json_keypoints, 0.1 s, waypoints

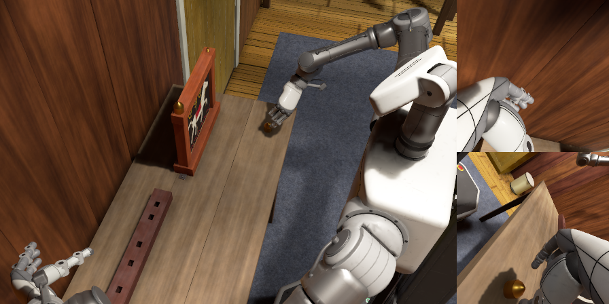R 456 -446 65, 47 8 -88, -8 100 5, 34, tips 13 16 133, 16 85 135, 7 47 80, -11 44 71. L 619 435 488, 12 -91 -40, -92 -25 29, 104, tips 9 10 133, 25 -112 135, 7 -113 135, -11 -113 131. Base. Camera 155 692 1305, 25 -58 -78, -92 -39 0
{"right": {"points": [400.3, -455.5, 170.3, 458.2, -472.3, 63.2, 454.1, -418.8, 66.0], "thumb": [13.0, 16.1, 133.4], "index": [16.2, 84.7, 135.2], "middle": [6.6, 47.2, 79.8], "ring": [-11.2, 43.5, 71.3]}, "left": {"points": [604.3, 543.8, 535.8, 561.7, 419.3, 505.5, 676.1, 450.3, 470.0], "thumb": [8.8, 9.9, 133.1], "index": [24.9, -112.4, 134.9], "middle": [6.5, -112.6, 135.3], "ring": [-11.3, -113.2, 131.3]}, "base": [0.0, 0.0, 0.000]}

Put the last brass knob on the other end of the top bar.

{"right": {"points": [409.8, -451.6, 150.5, 467.3, -468.5, 43.1, 463.3, -414.9, 46.0], "thumb": [12.8, 16.8, 133.3], "index": [16.9, 86.0, 135.3], "middle": [6.6, 47.3, 78.7], "ring": [-11.2, 43.5, 71.4]}, "left": {"points": [601.9, 543.8, 535.3, 560.9, 418.7, 505.3, 675.4, 450.7, 470.8], "index": [24.9, -112.5, 134.8], "middle": [6.5, -112.5, 135.3]}, "base": [-0.3, 0.2, 0.001]}
